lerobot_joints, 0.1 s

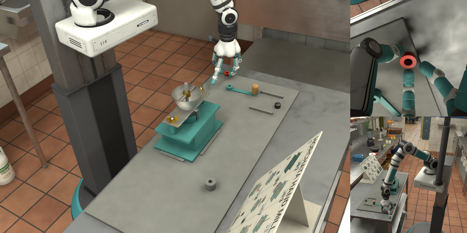R joints -52 50 107 0 23 26, 361 391 30, 0 0 -100, 89 45 0, 31, tips 0 -23 147, 113 -36 129, 14 20 147, -13 18 147, -110 -35 132. Torso joints 853. Base. Camera 1179 -685 883, -57 53 -63, 72 69 -8
{"j1.pos": -52.4, "j2.pos": 49.7, "j3.pos": 107.0, "j4.pos": -0.3, "j5.pos": 23.0, "j6.pos": 25.7, "grip.pos": 20, "thumb_x.pos": 0.0, "thumb_y.pos": -23.5, "thumb_z.pos": 146.6, "index_x.pos": 113.1, "index_y.pos": -36.2, "index_z.pos": 128.8, "middle_x.pos": 14.2, "middle_y.pos": 19.8, "middle_z.pos": 146.8, "ring_x.pos": -13.2, "ring_y.pos": 18.2, "ring_z.pos": 147.2, "little_x.pos": -109.5, "little_y.pos": -35.4, "little_z.pos": 132.3, "t1.pos": 853.4, "forward.pos": 0.0, "left.pos": 0.0, "turn_left.pos": 0.0}

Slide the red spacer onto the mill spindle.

{"j1.pos": -52.5, "j2.pos": 50.2, "j3.pos": 106.8, "j4.pos": -0.3, "j5.pos": 22.6, "j6.pos": 25.7, "grip.pos": 13, "thumb_x.pos": 0.0, "thumb_y.pos": -18.5, "thumb_z.pos": 146.7, "index_x.pos": 113.2, "index_y.pos": -36.2, "index_z.pos": 128.7, "middle_x.pos": 11.2, "middle_y.pos": 15.8, "middle_z.pos": 146.8, "ring_x.pos": -9.2, "ring_y.pos": 13.2, "ring_z.pos": 146.2, "little_x.pos": -113.2, "little_y.pos": -36.5, "little_z.pos": 128.5, "t1.pos": 853.4, "forward.pos": -0.1, "left.pos": -0.1, "turn_left.pos": 0.0}
